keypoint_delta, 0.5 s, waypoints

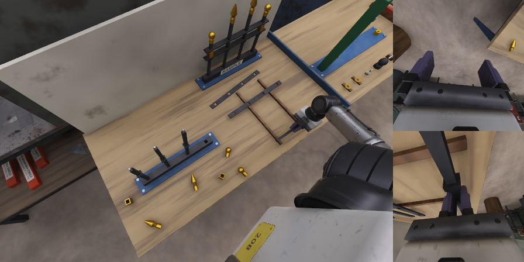R 465 797 331, -23 96 -15, 55 0 -84, 12. L -428 578 -280, 0 100 0, 71 0 71, 94. Base. Head -45 69. Camera 851, 0 93 37, 100 0 0

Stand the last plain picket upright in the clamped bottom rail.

R501488500505501491493501510 L500500500 B500500500 E501500
